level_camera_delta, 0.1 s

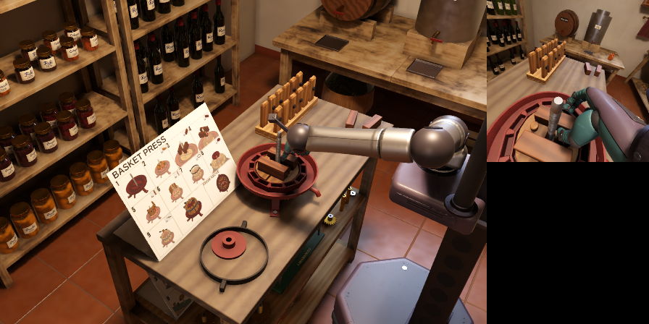R 144 991 1205, -32 92 24, 58 -2 82, 38, tips 15 20 124, 24 74 126, 7 74 125, -10 40 64, -21 40 57. Base. Camera 1119, 0 65 76, 100 0 0

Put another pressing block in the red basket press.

R500497500500500500499t500500500i500500500m500500500r500500501l500500501 B500500500
